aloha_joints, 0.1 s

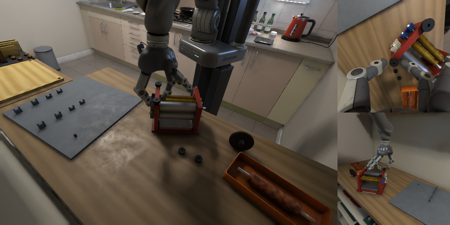R joints -22 27 13 102 -24 60 -160, 517 293 163, 0 0 -100, -100 -4 0, 35, tips 0 -30 175, 30 125 156, 0 28 178, -30 125 157. Torso joints 791. Base. Camera 745 682 480, -45 -62 -65, -84 54 7
[-0.384, 0.477, 0.233, 1.778, -0.417, 1.052, -2.793, 0.23, 0.000, -0.030, 0.175, 0.030, 0.125, 0.156, 0.000, 0.028, 0.178, -0.030, 0.125, 0.157, 0.791, 0.000, 0.000, 0.000]

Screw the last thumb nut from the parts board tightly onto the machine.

[-0.385, 0.476, 0.233, 1.778, -0.417, 1.053, -2.792, 0.22, 0.000, -0.028, 0.176, 0.030, 0.125, 0.157, 0.000, 0.026, 0.178, -0.030, 0.125, 0.156, 0.791, 0.000, 0.000, 0.000]
